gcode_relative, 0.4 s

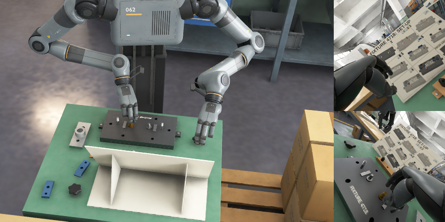R 273 -75 74, 14 1 -99, 98 17 14, 27, tips 16 25 124, 25 69 125, 6 69 125, -13 40 67. L 512 164 173, 32 -12 -94, -88 33 -34, 32, tips 17 -23 124, 26 -71 125, 6 -71 125, -13 -40 67. Base. Camera 1655 -152 1350, -74 12 -67, 12 99 5

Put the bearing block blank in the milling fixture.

T1 G91 G1 X2.9 Y-17.7 Z14.8 A0.0 B-0.3 C-10.0 S55.1
T1 M100 (thumb) 0.4 -14.6 0.0
T1 M100 (index) 1.0 14.2 0.0
T1 M100 (middle) 0.0 14.6 0.0
